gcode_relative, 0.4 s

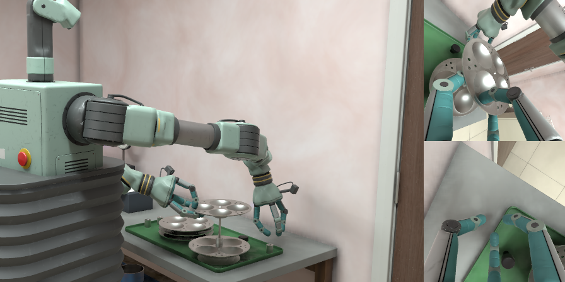R 643 -317 57, 9 -28 -96, -97 18 -15, 35, tips 0 -26 147, 22 13 146, -22 13 146. L 415 -206 172, 61 -74 -29, 18 -23 96, 53, tips 0 -20 123, 34 -25 147, -34 -24 146. Base. Camera -832 -1182 594, 79 60 -15, 61 -79 2

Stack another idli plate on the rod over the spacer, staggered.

T1 G91 G1 X0.0 Y0.0 Z0.0 A0.0 B0.0 C0.0 S35.7
T2 G91 G1 X-0.9 Y0.2 Z-47.8 A0.0 B0.0 C0.0 S49.9
